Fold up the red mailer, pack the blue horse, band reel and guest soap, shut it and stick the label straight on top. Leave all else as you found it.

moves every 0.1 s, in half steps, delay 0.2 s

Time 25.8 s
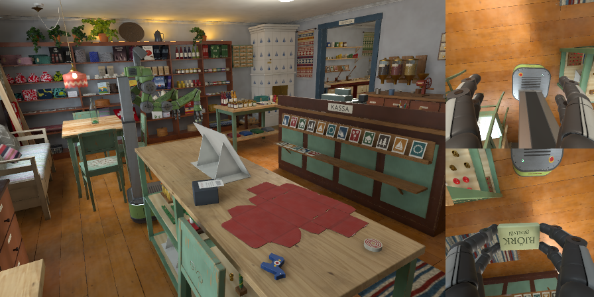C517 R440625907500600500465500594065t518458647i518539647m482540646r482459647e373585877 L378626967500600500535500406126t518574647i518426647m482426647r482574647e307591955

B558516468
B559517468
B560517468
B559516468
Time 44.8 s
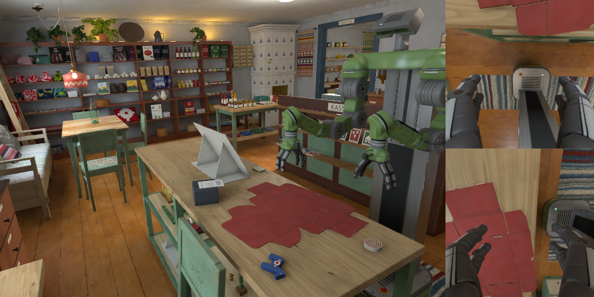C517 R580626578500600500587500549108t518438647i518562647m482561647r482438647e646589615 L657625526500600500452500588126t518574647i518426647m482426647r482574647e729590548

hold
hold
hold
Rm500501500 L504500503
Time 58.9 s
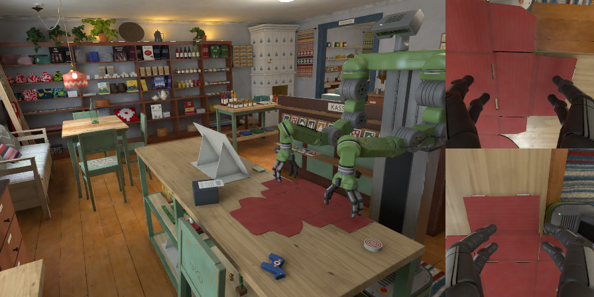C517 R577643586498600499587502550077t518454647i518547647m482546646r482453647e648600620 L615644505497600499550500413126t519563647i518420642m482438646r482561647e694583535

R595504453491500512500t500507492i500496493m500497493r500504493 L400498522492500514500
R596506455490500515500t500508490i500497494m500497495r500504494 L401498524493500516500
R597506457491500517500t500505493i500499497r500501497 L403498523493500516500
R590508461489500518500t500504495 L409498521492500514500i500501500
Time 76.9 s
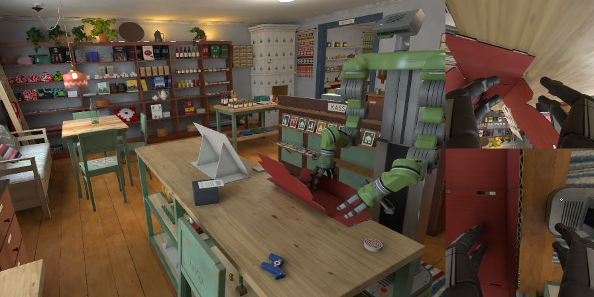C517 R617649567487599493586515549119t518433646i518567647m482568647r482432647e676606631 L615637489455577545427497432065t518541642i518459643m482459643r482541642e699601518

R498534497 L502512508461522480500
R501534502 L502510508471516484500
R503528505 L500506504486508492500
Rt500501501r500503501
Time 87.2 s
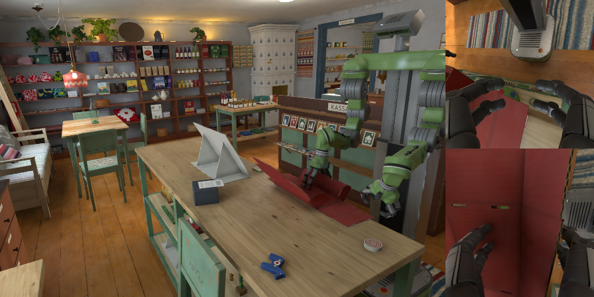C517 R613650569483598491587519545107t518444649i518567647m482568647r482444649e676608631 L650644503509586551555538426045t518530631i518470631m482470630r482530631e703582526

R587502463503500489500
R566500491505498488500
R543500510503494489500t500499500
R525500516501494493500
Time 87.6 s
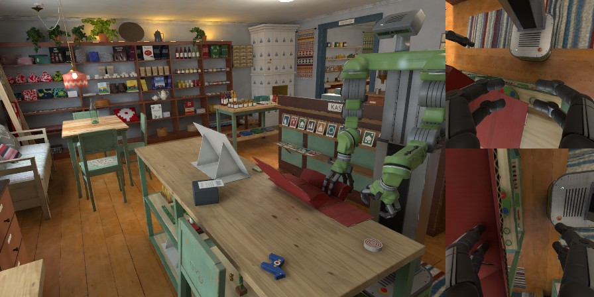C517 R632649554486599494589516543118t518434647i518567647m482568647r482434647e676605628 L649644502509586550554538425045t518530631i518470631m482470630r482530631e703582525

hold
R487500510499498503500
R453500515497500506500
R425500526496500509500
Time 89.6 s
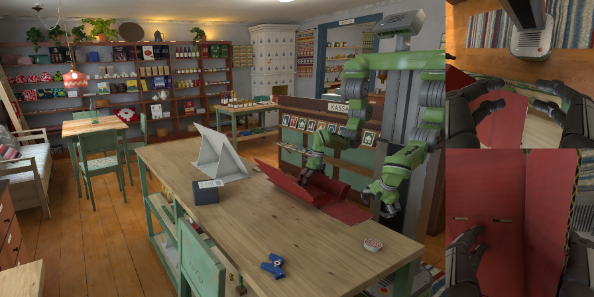C517 R606653575481598490586521546121t518431646i518568647m482568647r482431646e677609633 L650644502509586550554538425045t518530631i518470631m482470630r482530631e703582525

L501502502
hold
Rt501505502r500505502
L502500503
Rt501505502r500506502
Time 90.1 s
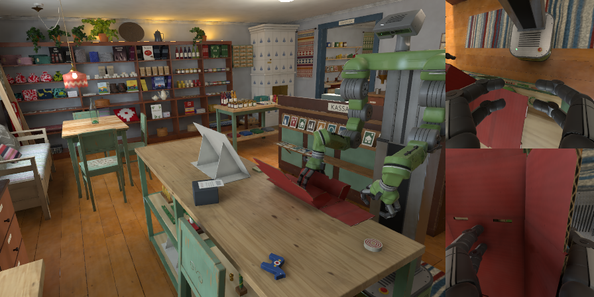C517 R606653575481598490586522546120t519432647i518568647m482568647r482431647e677609633 L649644502509586550554538425045t518530631i518470631m482470630r482530631e703582525

Rt500506501i500497500m500497500r500505501 L500506504
R502516503508502486500t500509500i500491500m500492500r500509500 L497532504
R498512501510502481500t500512500i500488500m500488500r500512500 L495554503
R496510500511500478500t500513501i500488500m500488500r500514501 L492548507502500499500
R498512501511500478500t500512501i500488500m500488500r500515501 L488526516
R499512503512500477500t500510501i500495500m500495500r500515501 L484510532
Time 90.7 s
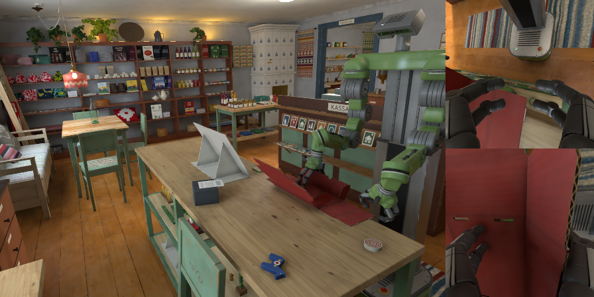C517 R606652575485598492587517546110t518434645i518560647m482561647r482434645e675608630 L649650502509586550554538425045t518530631i518470631m482470630r482530631e702586524

R499514503512500477500t500510501i500495500m500495500 L483500547
R499516503512500477500t500511501r500509501 L489476541m500499501
R499516503512500477500t500510501i500499500r500509502 L490446524m500499501
R499516503512500477500t500505501i500501500r500509502 L480428514
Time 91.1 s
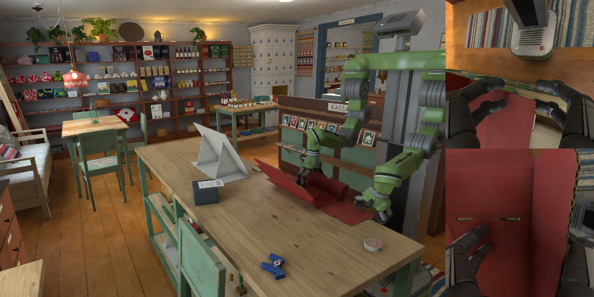C517 R604649574495600497588506546092t518442645i518550647m482550647r482441645e667604624 L645652508509586551555538425045t518530631i518470631m482470630r482530631e701587527

R499518503512500477500t500505501 L467428511498500501500e458464482
R499520503512500477500t500505501 L469440515490502503500e469486494
R499520503512500477500t500501501i500498500m500498500r500505502 L481456522481504506500
R502522503512500477500t500503501i500492500m500492500r500509502 L488468527472506511500
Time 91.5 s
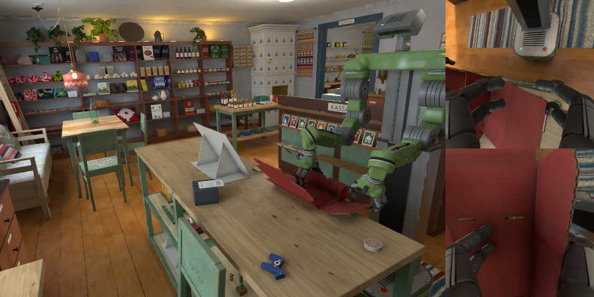C517 R602648573503600501588496547087t518447646i518550647m482549647r482445645e662600621 L640639511509586550554538425045t518530631i518470631m482469631r482531631e699580527

R503522505511500478500t500503501i500489500m500490500r500510501 L490474531468506513500r500498499e503528526
R506524506511500482500t500504501i500489500m500489500r500511501 L487474537467506511500
Rt500505501i500490500m500490500r500512501 L479470544465504508500
Ri500492500 L471466558465502508500r500497499
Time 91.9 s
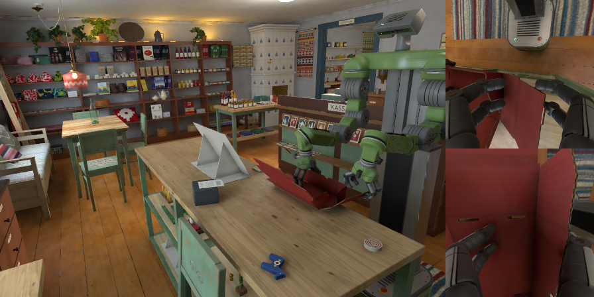C517 R600646572513599506588486546075t518453646i518545647m482545647r482451646e655595616 L636631515502595530549525416045t518530631i518470631m482469631r482532631e705584536

Rt500502500i500495500m500494500r500508501 L465470572469502506500
Rt500501500i500497500m500496500r500506501 L460478584480502505500
Rt500499500i500498500m500498500r500505501 L458486593
Ri500499499r500504501 L460500592501500502500r500498500
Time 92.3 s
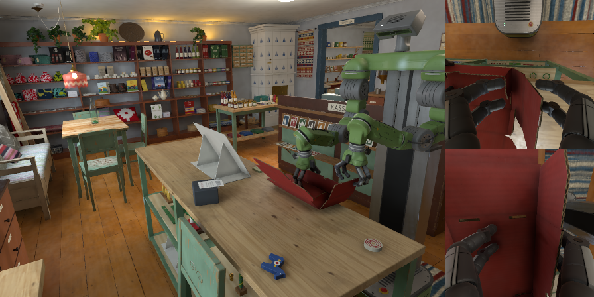C517 R600646572513599507588485546073t518454647i518543647m482543647r482452646e655595616 L630625525499600508546508412045t518530631i518470631m482469631r482531630e705585541

Rm500499499r500503501 L464512582505500504500
Rt500498501i500499500 L476532567509500508500
Ri500500501r500502501 L484538548511502512500
Rm500499500 L492530527508502509500r500496499
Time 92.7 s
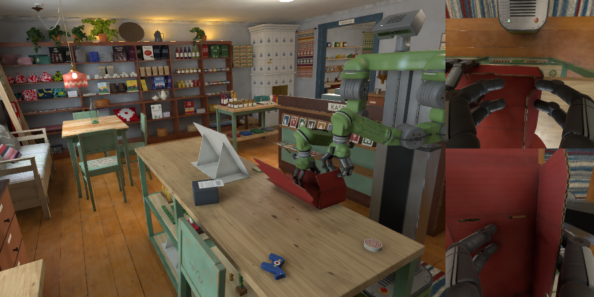C517 R600646572514599507587485546074t518454646i518544646m482544647r482452645e655595616 L620624545496600506546507412045t518530631i518470631m482469631r482532631e700585546

Lr500496500
Rt500498500
Rt500501500i500497498m500497498r500505501
R510520510502502492500i500498498r500504501
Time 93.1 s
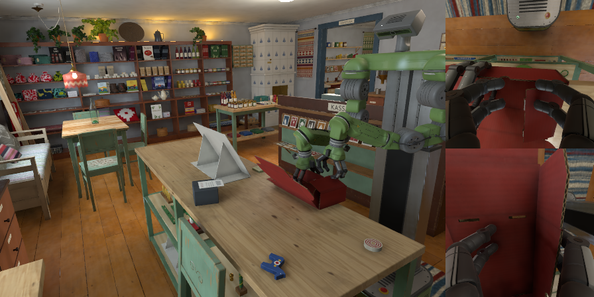C517 R600646572513599507588485546075t518454646i518544647m482544646r482452645e655595616 L619628550490599510545513412045t518530631i518470631m482469631r482531630e701588547

R514482520492516502500t500496501i500504500m500503500r500499502
R515440531483532514500t500488501i500515501m500514502r500490502 Lr500498501
R505418525477540513500t500482501i500522501m500522502r500482501
R495428516477544504500t500484500i500518500m500519501r500484500 Lr500501502
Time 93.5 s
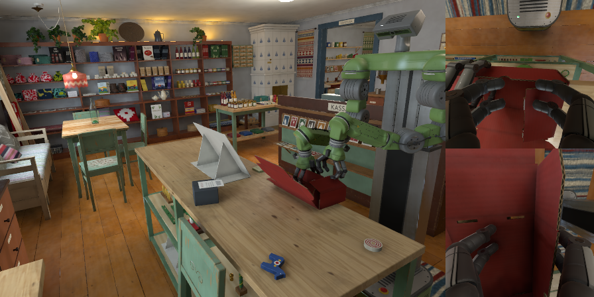C517 R601645573512599504590487542074t518453646i518543646m482543645r482453646e658595618 L618628550490599511545514412045t518530631i518470631m482469631r482528630e701588547

R473448506477546492500t500491499m500511499r500490499
R455462498479548482500 Lr500502501
R449472494481548474500
R454480496483548470500 Lr500503501
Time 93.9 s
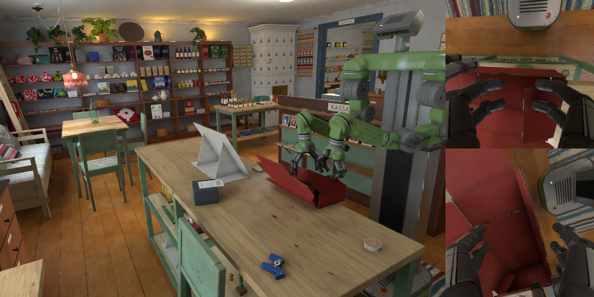C517 R598630576506599484599496513114t518434647i518565647m482565647r482435647e662591624 L618628550490599510545514412045t518530631i518470631m482469631r482528630e701588547

R472490495485546469500 Lr500504502
R490496494488546470500 Lr500504502
R504502486491548468500 Lr500505502
R510504476493548467500
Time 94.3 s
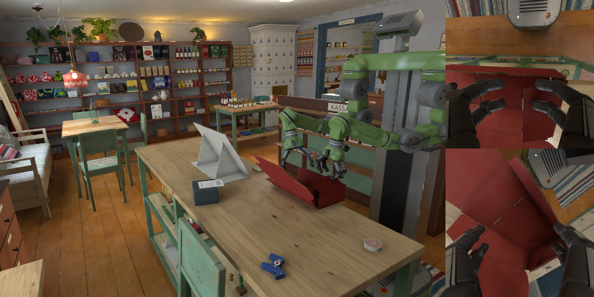C517 R588625574518593468595475481116t518433646i518566647m482566646r482434647e652583623 L618628550490599510545514412045t518530631i518470631m482469631r482528630e702588547

R511506466495546466500
R511508459494546464500
R515510453494546464500 Lr500503501
R516508447495542466500
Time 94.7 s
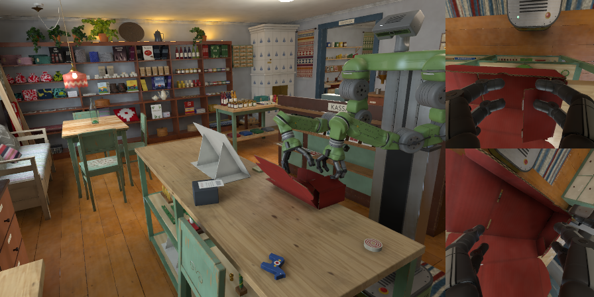C517 R589625569526586455574453452116t518433646i518566647m482566646r482434647e649580623 L618628550490599510545514412045t518530631i518470631m482469631r482530631e702588547

R517510445498534471500
R519512444498526480500
R527522446499516489500
R535534453
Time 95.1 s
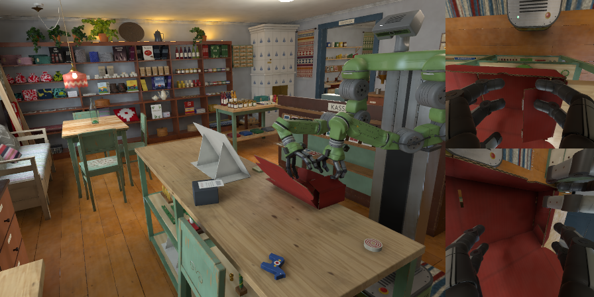C517 R591627557531577444542436436116t518433646i518566647m482566646r482434647e647580622 L618628550490599510545514412045t518530631i518470631m482469631r482531631e702588547

R535542469
R530546483
R520548495 Lr500501502
R510542501
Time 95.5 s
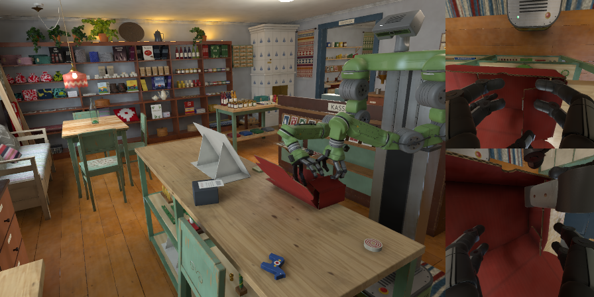C517 R596632547531575442535434433116t518433646i518566647m482566646r482434647e650584619 L618628550490599510545514412045t518530631i518470631m482469631r482531631e702588547

R505526504
R508524502m500498501
Rr500496499 Lr500499500
Rt500496500i500496501m500496502r500495499 Lr500499499
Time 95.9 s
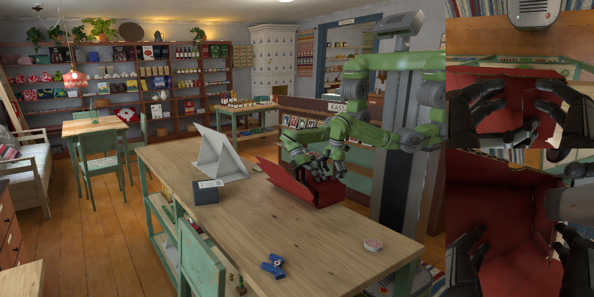C517 R598638546530576442535435433116t519437647i518569646m482569645r482437647e651586619 L619628550490599510545514412045t518530631i518470631m482469631r482532632e701588547

Rt500495500i500495501m500495502r500494499
Rt500494499i500494501r500493498 L505496488507494496500t500503503i500496504m500496504r500504503
Rt499493499m500494502r500492498e479528491 L509476458521480488500t500507508i500490511m500490511r500509510e457484472
Ri500494502 L513468429531466482500t500513515i500487515m500487515r500513515e452472456
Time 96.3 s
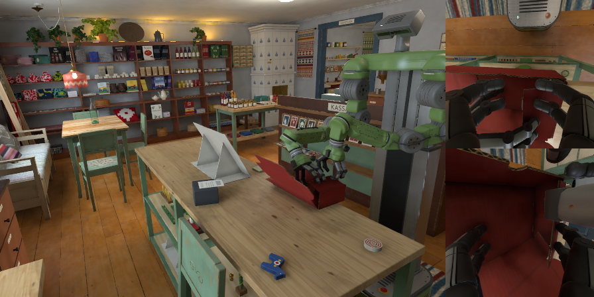C517 R598638546530576442535435432115t519437647i518569646m482569646r482438648e651586619 L619628550491599511545514412045t518530631i518470631m482469631r482531631e701588546

Rt499493499i500494502m500494502r500492498 L513478413536460487500t500514512i500487511m500488511r500512511e461476446
Rt499492499i500494502r500491498e479510491 L509492410535456492500t500510507i500491506m500491506r500509506e473484444
Rm500494501 L507504415532454496500t500505502e479496446
Rt499492498i500496501m500494501r500491497 L500504418533450497500m500496501e479498446
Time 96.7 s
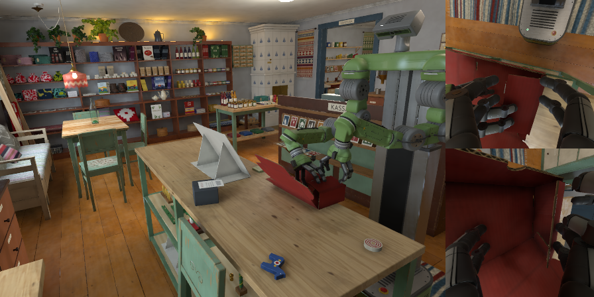C517 R598638546530576442535435432115t519436647i518567646m482568647r482436647e651588619 L620623538495596529564525427071t518543644i518456645m482456645r482545645e698584540

Rt499492498r500491497 L499514429535452497500t500502500e480504447
Rt499492498 L500522436534454495500
R507524505m500496501r500491497 L499532441534454495500
Rt499491498 L494538448535456492500
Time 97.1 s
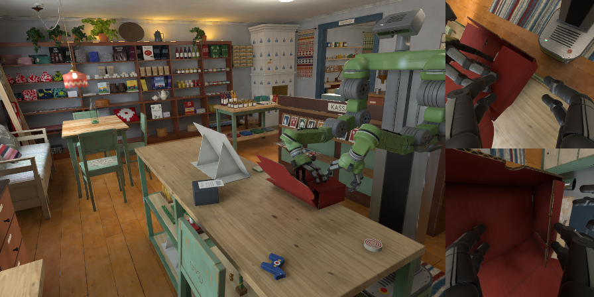C517 R598638546530576443535436432114t519435647i518565647m482565647r482435647e651588619 L620624521484586549584537461081t518548647i518451647m482451647r482549647e698583531

Ri500497500r500490497 L487542461534458488500
Rm500497500 L478544473531458482500
Ri500498500 L466546485530460476500
Rt499490497 L453546494529462470500
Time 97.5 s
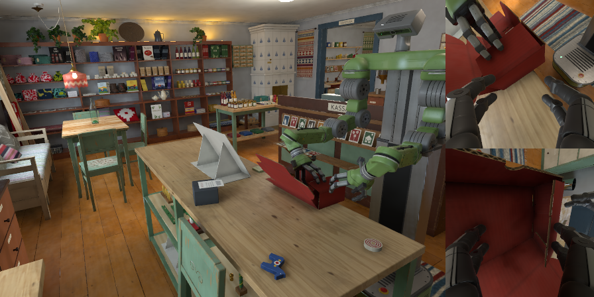C517 R598638546530576443535436432114t519435647i518565647m482565647r482435646e651588619 L618630510472573563593536500082t518549647i518451647m482451647r482549647e697585523

R507524505i500498501 L442546496528464468500
L439542502528470473500
Rt499490497i500499501m500498501 L443534514531482485500
L458522528528498496500
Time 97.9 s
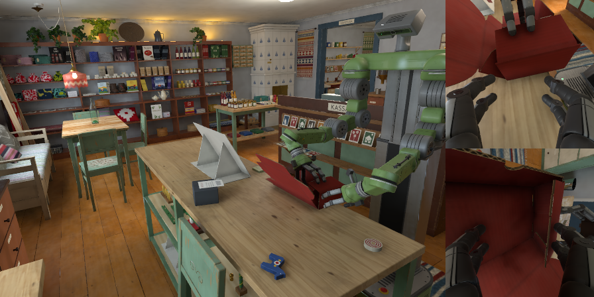C517 R598638546529577443535436432114t519435647i518565646m482565646r482435646e651588619 L608640507467563570594513533082t518549647i518451647m482451647r482549647e689585515

Rt499489497r500490497 L488504544520518503500
L517492550512526505500
L541488544502520503500
Rm500498501 L549488534496510500500
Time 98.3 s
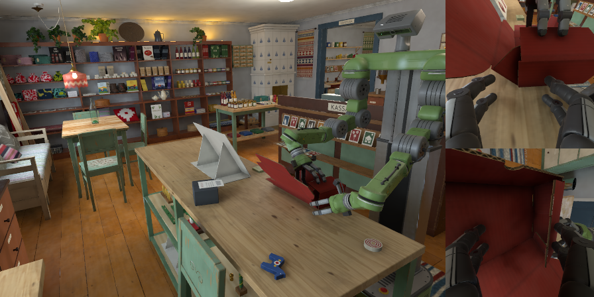C517 R598638546529577443535436432115t519435647i518566647m482566647r482434646e651588619 L599644511470550581594499535082t518549647i518451647m482451647r482549647e677582507

Rt498489497 L535492522i500503500
Rr500490498 L518500504500494500500i500504500
Rr500490498 L520502482502476499500i500505500
Rt498488497 L535492480503466501500
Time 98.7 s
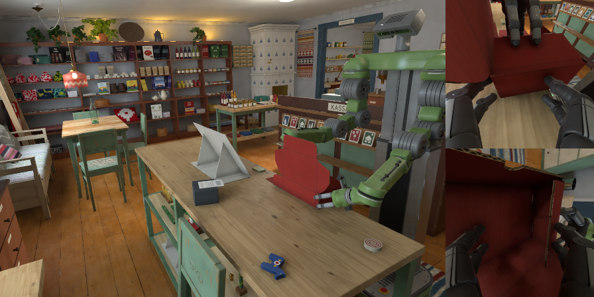C517 R598638546529576442535436432115t519435647i518566647m482566647r482434646e651588619 L607642517477550583596500527085t518549647i518448646m482451647r482549647e681581511

L548468512505472502500i500504500
Ri500499500r500489497 L542452543506484503500i500501500
Rt499489497 L518460552i500499500
Rt499490497m500499500 L497476543
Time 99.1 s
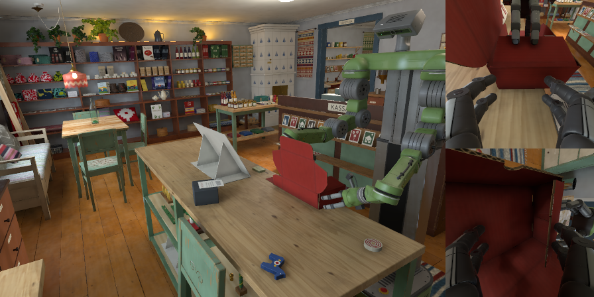C517 R598638546529577443535436432116t518434647i518566647m482566647r482434647e651588619 L612638515461548578589500545080t518549647i518453646m482451647r482549647e694584518

L493492525
Rr500490497 Li500499500
Lm500501500
Rt500490497
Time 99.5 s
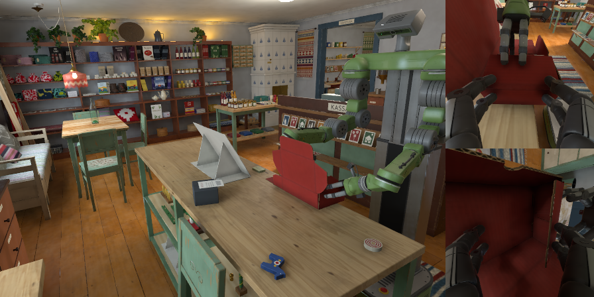C517 R598638546529577443535436432116t518434647i518566647m482566647r482434647e651588619 L614632523458547578588500547081t518549647i518452646m482451647r482549647e699582524

hold
R507526508496498497500
R505520513506498503500
R503514521521496509500r500490496 Lr500499500
R506510522531496515500
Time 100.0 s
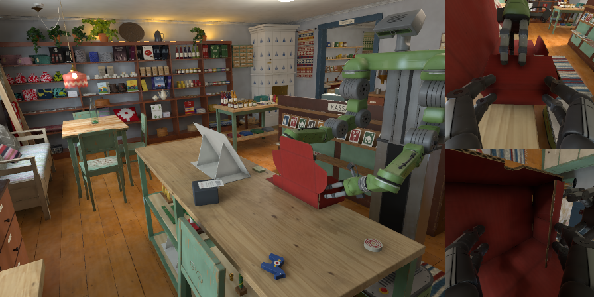C517 R598638546529577443535436432116t518434647i518566646m482566647r482434647e651588619 L614632523458547578588500547081t518549647i518452646m482451647r482549647e699582524

R508510518533498518500t500493498
R511514512533500518500t500501501r500502501
R515522506536500519500t500508502i500497501m500497501r500508502
R515526498536498519500t500509502r500509503
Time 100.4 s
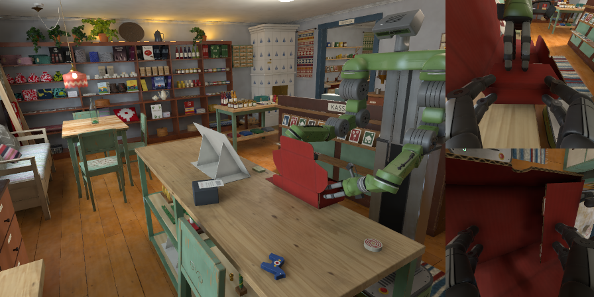C517 R598640549519592464543460419126t518424644i518568646m482567646r482425644e654586617 L613632523459547578588500547081t518549647i518452646m482451647r482549647e699582524

R514530492536498519500i500496502
R513528486533500518500i500496501m500501500 L504502503
R514522480530500517500i500497501
R519514478518500511500 L505502504
